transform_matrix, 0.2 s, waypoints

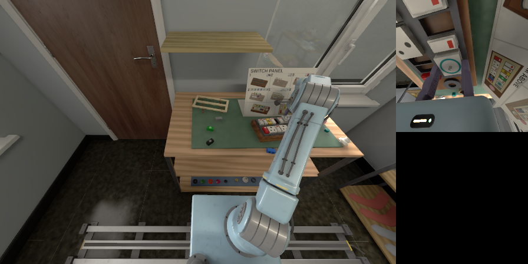R 620 -340 86, 0 1 -100, 99 15 0, 41. Base. Camera 17 186 637, 64 1 -77, 2 -100 0
matrix: -0.146 0.989 0.000 0.620 0.989 0.146 0.007 -0.340 0.006 0.001 -1.000 0.086; gripper: 0.041
base: 0.000 0.000 0.000

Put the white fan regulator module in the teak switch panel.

matrix: -0.146 0.989 0.000 0.620 0.989 0.146 0.006 -0.340 0.006 0.001 -1.000 0.072; gripper: 0.032
